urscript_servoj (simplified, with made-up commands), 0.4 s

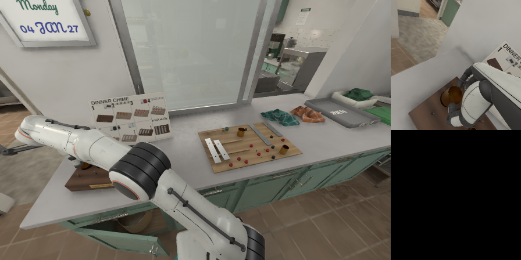R joints -55 41 56 -43 68 29, 553 607 1028, -6 -3 -100, 96 27 -7, 30, tips 23 30 159, 24 99 156, 9 64 89, -15 60 80, -31 60 72. Torso joints 486. Base. Camera 25 142 1563, 75 -17 -64, -21 -98 0
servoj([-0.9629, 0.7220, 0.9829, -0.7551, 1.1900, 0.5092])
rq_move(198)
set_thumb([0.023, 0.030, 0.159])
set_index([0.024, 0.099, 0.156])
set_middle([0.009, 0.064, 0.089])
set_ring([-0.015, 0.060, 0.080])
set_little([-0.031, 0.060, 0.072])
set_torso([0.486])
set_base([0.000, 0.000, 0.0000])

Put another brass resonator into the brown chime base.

servoj([-0.9629, 0.7151, 1.0060, -0.7519, 1.1591, 0.5332])
rq_move(227)
set_thumb([0.023, 0.037, 0.157])
set_index([0.024, 0.093, 0.155])
set_middle([0.009, 0.063, 0.089])
set_ring([-0.015, 0.061, 0.080])
set_little([-0.030, 0.059, 0.073])
set_base([0.000, 0.000, 0.0001])
